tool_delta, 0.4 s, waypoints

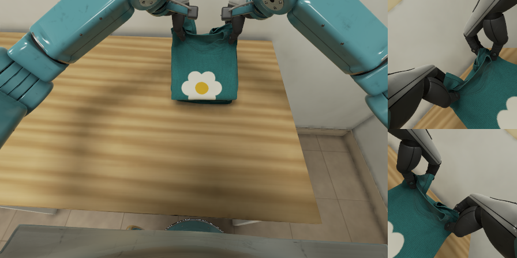R 101 292 467, -7 98 16, -13 -17 98, 3, tips 15 38 124, 22 56 126, 2 55 125. L -31 291 474, 8 98 16, -24 17 -95, 2, tips 17 -41 123, 21 -58 126, 4 -58 125. Base. Camera 1267, 0 86 51, 100 0 0

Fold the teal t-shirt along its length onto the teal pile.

R496514525505501500497t505538479i497472485m503486492 L495485524496501500498t503466481i499528486m501514493 B500500500
